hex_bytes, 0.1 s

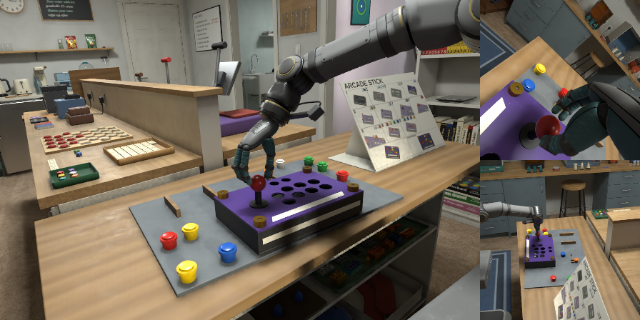R 20 228 580, 0 100 0, -90 0 -43, 32, tips 13 17 104, 20 61 106, 5 62 105. Base. Camera 358, -2 31 95, 100 6 0

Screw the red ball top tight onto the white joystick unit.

7FB8008058087EA60FAE480183E8008007B58008007C7801800800800
